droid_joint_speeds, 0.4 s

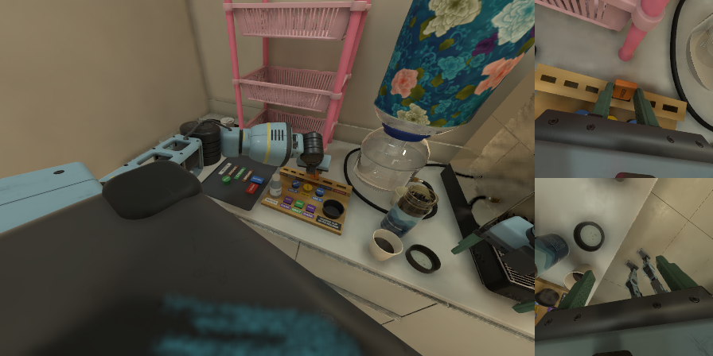R joints 89 43 -77 102 86 -98 92, 450 -216 161, 0 0 -100, -56 -83 0, 100. L joints 85 37 -90 84 50 -63 73, 624 242 79, 56 7 -83, 25 -96 9, 33. Torso joints 519. Base. Head 39 43. Camera 74 51 548, 57 45 -68, 62 -78 0

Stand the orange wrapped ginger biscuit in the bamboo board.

[0.00, 0.00, 0.00, 0.00, 0.00, 0.00, 0.00, 0.09, -0.16, 0.02, -0.14, 0.34, -0.95, -0.11, 0.58, 0.72, 0.000, 0.000, 0.000, 0.000, 0.00, 0.00]
